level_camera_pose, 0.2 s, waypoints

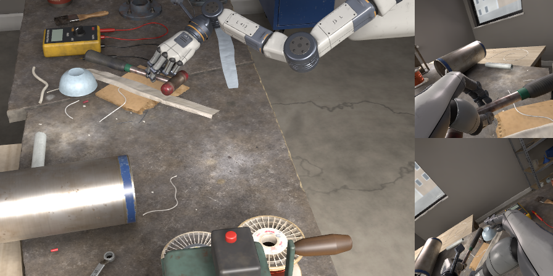R -9 703 1727, -31 31 -90, -95 -3 32, 96, tips 15 -12 123, 21 106 124, 4 106 125, -13 107 122, -28 104 102. L -141 902 1464, -51 85 -10, 42 35 84, 12, tips 16 -33 124, 24 -60 125, 7 -59 126, -10 -43 56, -22 -42 51. Camera 1000, 0 60 80, 100 0 0
R498676682469531410405497532096t500500500i500500500m500500500r500500500l500500500 L465726616449585490542535584012t500500500i500500500m500500500r500500500l500500500

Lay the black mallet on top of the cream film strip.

L462728625448585494548535581000t503475491i498511496m499512494
